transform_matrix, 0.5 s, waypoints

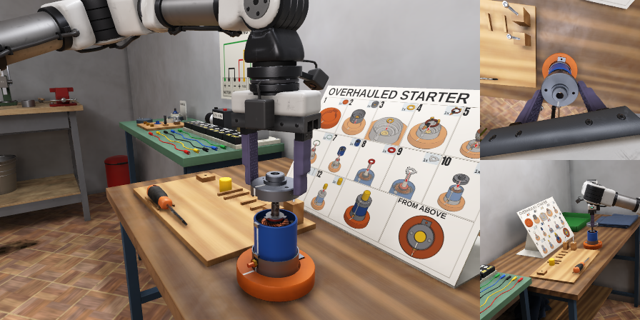R 606 -322 154, 1 -1 -100, 3 -100 1, 68. Camera 241 -568 298, 74 63 -25, 64 -77 -2
matrix: 0.999 0.030 0.010 0.606 0.030 -1.000 -0.008 -0.322 0.010 0.008 -1.000 0.154; gripper: 0.068

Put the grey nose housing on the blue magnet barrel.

matrix: 0.999 0.030 0.010 0.606 0.031 -0.999 -0.009 -0.322 0.010 0.009 -1.000 0.141; gripper: 0.059
